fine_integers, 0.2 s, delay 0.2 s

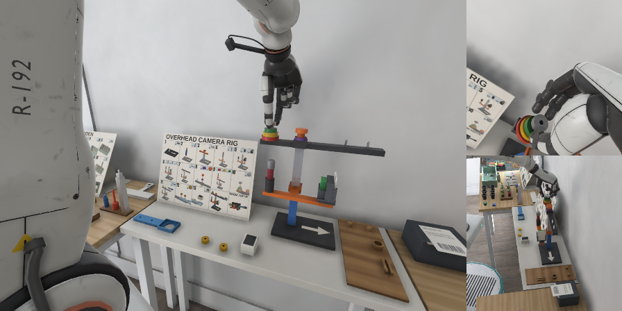R 657 127 382, 1 1 -100, 95 32 1, 30, tips 20 38 176, 39 89 178, 8 91 177, -14 59 88, -31 57 80. Camera 74 -211 481, 72 62 -31, 65 -76 1
65726,12730,38213,18311,25459,184,3015,2021,3844,17650,3868,8880,17844,759,9098,17747,-1417,5913,8819,-3059,5736,7989

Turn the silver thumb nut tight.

65738,12696,38219,18322,25449,181,336,1640,5762,17380,3727,7286,17626,1463,8315,17530,-1422,5909,8832,-3041,5745,7943
